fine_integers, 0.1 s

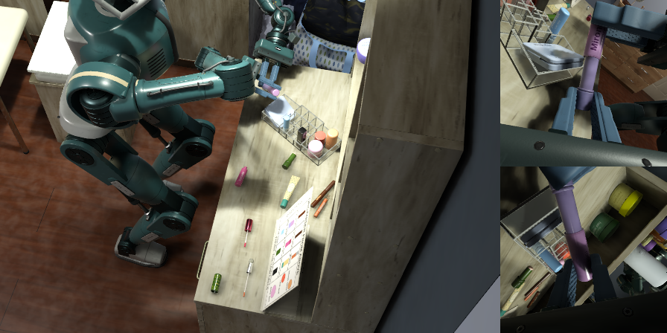R 412 68 112, 89 1 -46, 30 76 58, 19. L 378 135 52, -7 -94 -34, -89 -9 44, 19. Base. Camera 556 -1139 1722, -9 51 -86, 98 18 1
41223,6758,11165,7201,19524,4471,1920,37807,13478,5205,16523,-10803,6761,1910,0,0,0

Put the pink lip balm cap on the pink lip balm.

41083,6875,10946,7196,19588,4505,16,37905,13305,5399,16465,-10772,6812,40,-1,5,2
